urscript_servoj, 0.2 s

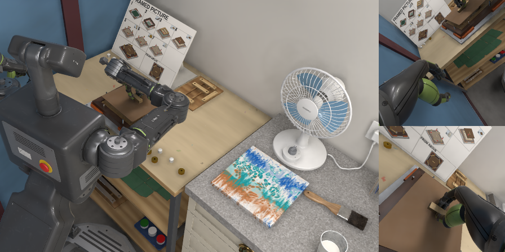R joints 82 3 -88 88 45 -96 96, 506 68 80, 0 0 -100, 97 -23 0, 13, tips 15 34 124, 23 62 125, 6 62 125, -10 42 56, -22 42 51. L joints 89 127 -91 130 102 -54 -21, 251 439 116, -1 -1 -100, -94 34 0, 41, tips 15 -19 125, 23 -74 125, 6 -75 126, -10 -40 66, -21 -39 59. Torso joints 379. Base. Camera -531 -720 1191, 64 32 -70, 52 -85 8
servoj([1.4256, 0.0507, -1.5357, 1.5368, 0.7850, -1.6762, 1.6761]) # right
rq_move(221) # right
set_thumb([0.015, 0.034, 0.124]) # right
set_index([0.023, 0.062, 0.125]) # right
set_middle([0.006, 0.062, 0.125]) # right
set_ring([-0.010, 0.042, 0.056]) # right
set_little([-0.022, 0.042, 0.051]) # right
servoj([1.5548, 2.2174, -1.5798, 2.2763, 1.7823, -0.9382, -0.3625]) # left
rq_move(147) # left
set_thumb([0.015, -0.019, 0.125]) # left
set_index([0.023, -0.074, 0.125]) # left
set_middle([0.006, -0.075, 0.126]) # left
set_ring([-0.010, -0.040, 0.066]) # left
set_little([-0.021, -0.039, 0.059]) # left
set_torso([0.379])
set_base([0.000, 0.000, 0.0000])

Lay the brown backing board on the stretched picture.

servoj([1.4143, 0.0502, -1.5413, 1.5356, 0.7756, -1.6684, 1.6800]) # right
rq_move(255) # right
set_thumb([0.016, 0.053, 0.117]) # right
set_index([0.022, 0.052, 0.122]) # right
set_middle([0.006, 0.053, 0.121]) # right
set_ring([-0.010, 0.042, 0.057]) # right
